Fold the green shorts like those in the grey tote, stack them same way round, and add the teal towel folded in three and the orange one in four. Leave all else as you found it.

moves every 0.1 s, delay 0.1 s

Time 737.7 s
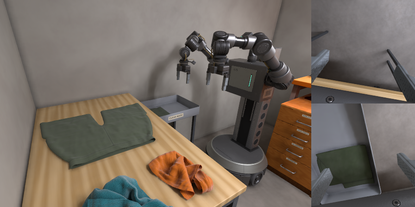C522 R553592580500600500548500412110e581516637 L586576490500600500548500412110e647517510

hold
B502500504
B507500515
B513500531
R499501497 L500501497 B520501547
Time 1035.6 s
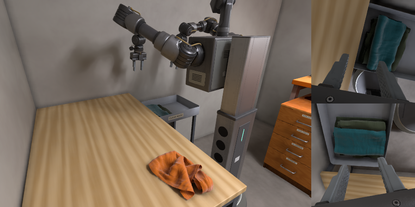C522 R536569597478597495568512428049e606490626 L467569574492599512586501551048e459483508

hold
hold
L501499500
hold
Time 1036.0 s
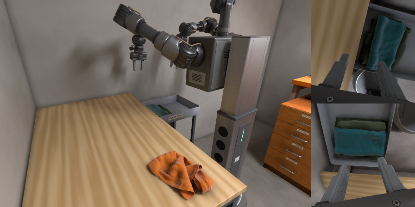C522 R536569597478597495568512428049e605490626 L467569574492599512586501551048e459483508

hold
hold
hold
B500500501
B500500506
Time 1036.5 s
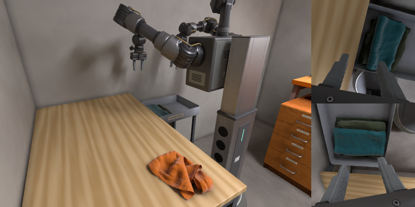C522 R536569597478597495568512428049e605490626 L467569574492599512586501551048e459483508

B501500514
B501500522
B501500529
R499500499 L499500498 B501500536
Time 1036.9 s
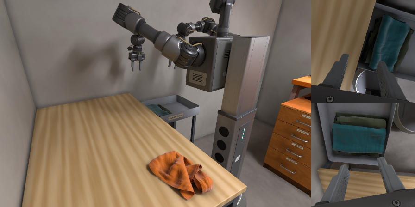C522 R530569594478597494572512432049e598490626 L463569567491599511583501556048e459483500

R499499499 L499500498 B501500542
B502500549
B502500554
R500500499 B502500561
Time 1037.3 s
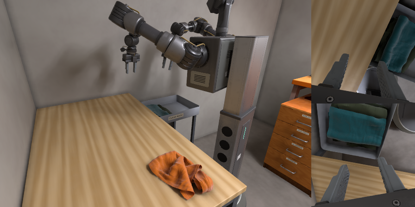C522 R517569583479597491581512442049e579490625 L454569547490599510575501567048e459483481

L500500499 B502500565
R500500498 B502500569
B503500575
L500499499 B503500578
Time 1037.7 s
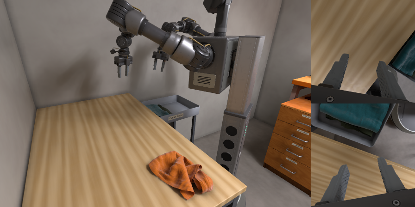C522 R500569565481597487591512460049e553490619 L446569517488599508560501580048e464483454

B503500582
L500500499 B503500584
L501500499500499500500 B503500584
B503500586
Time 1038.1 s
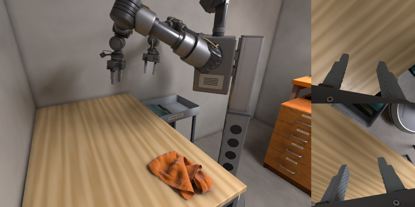C522 R485569540485597483598512483049e523490605 L444569480487599505538501593048e478483423

B503500586
B503500586
B503500586
B503500584
